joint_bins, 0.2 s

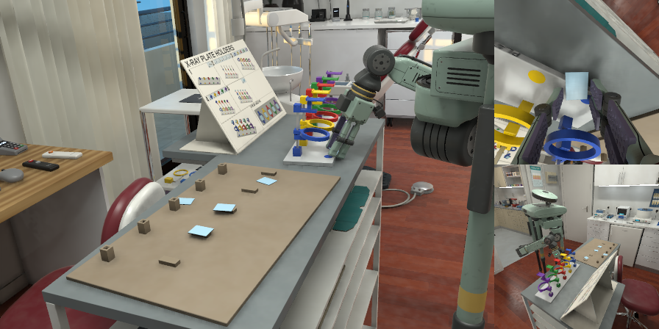R joints 96 77 -65 138 99 -91 -16, 564 -101 31, 33 28 -90, -82 56 -12, 38. Torso joints 617. Base. Camera -137 894 468, 67 -64 -37, -71 -70 -7

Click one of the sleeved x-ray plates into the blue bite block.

128 128 128 128 128 128 128 60 128 128 128 128
